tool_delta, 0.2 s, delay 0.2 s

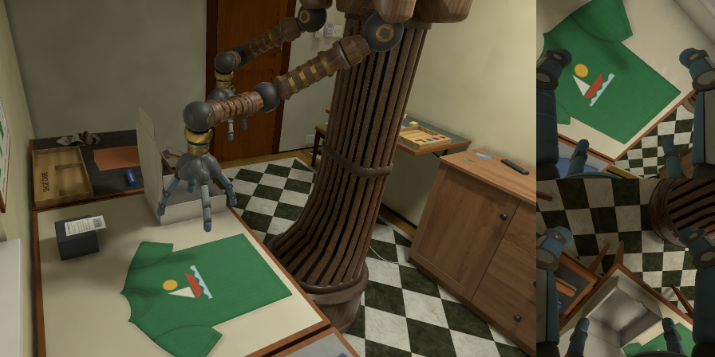R -154 562 1512, 0 100 0, 45 0 -90, 195, tips 0 -110 179, 109 0 179, 0 109 179, -109 0 179. L -156 598 922, 0 100 0, -39 0 92, 195, tips 0 110 179, 110 0 179, 0 -110 179, -110 0 179. Base. Camera 1568, 4 47 88, 100 -9 0

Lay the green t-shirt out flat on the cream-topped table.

R547549490500501495500 L500500500500500500500 B500500500
